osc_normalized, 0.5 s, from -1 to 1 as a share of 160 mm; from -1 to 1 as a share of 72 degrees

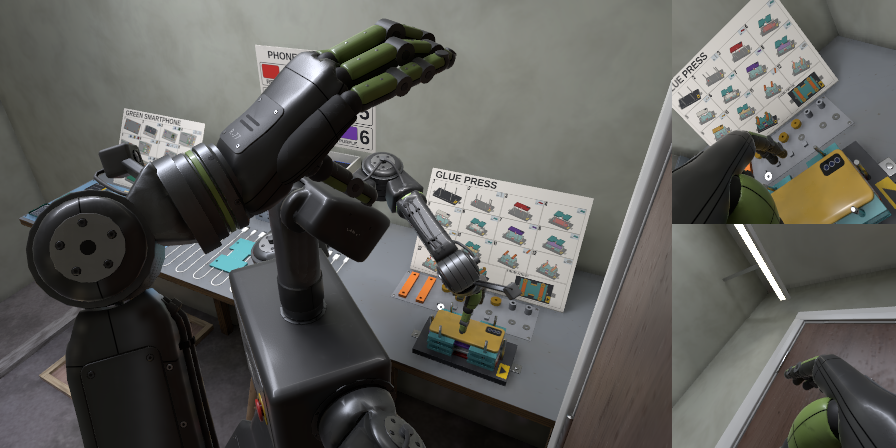R 56 -200 770, 91 15 -39, 39 4 92, 96, tips 15 -12 123, 21 106 124, 4 106 125, -13 107 122, -28 104 102. L 435 132 129, 1 1 -100, -77 -64 -1, 89, tips 15 6 124, 24 -98 126, 7 -99 126, -10 -41 61, -21 -40 56. Base. Camera -107 -522 920, 28 78 -55, 93 -36 -4

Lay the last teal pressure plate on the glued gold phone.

[-0.002, 0.000, 0.000, 0.000, 0.000, 0.000, -1.00, 0.000, 0.000, 0.000, 0.000, 0.000, 0.000, 0.000, 0.000, 0.000, 0.000, 0.000, 0.000, 0.000, 0.000, 0.000, 0.003, -0.001, 0.082, -0.010, 0.000, 0.000, -0.85, 0.000, 0.000, 0.000, 0.000, 0.000, 0.000, 0.000, 0.000, 0.000, -0.001, 0.005, 0.016, -0.003, -0.001, 0.009, 0.000, 0.000, 0.000]
